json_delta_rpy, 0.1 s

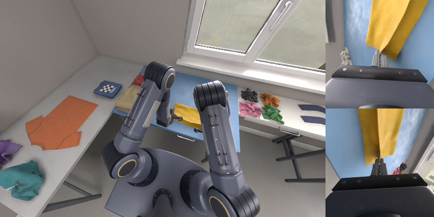R 457 -195 832, 72 -12 -68, 69 13 71, 2. L 489 86 829, 73 -12 -68, -69 -12 -72, 2. Base. Camera 41 23 1556, 53 18 -83, 32 -95 0

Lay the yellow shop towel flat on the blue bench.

{"right": {"position": {"x": -3.1, "y": 0.1, "z": -4.3}, "grip": 0.01}, "left": {"position": {"x": -1.7, "y": -0.5, "z": -4.4}, "rotation": {"roll": -0.3, "pitch": -0.8, "yaw": -0.2}, "grip": 0.00}}
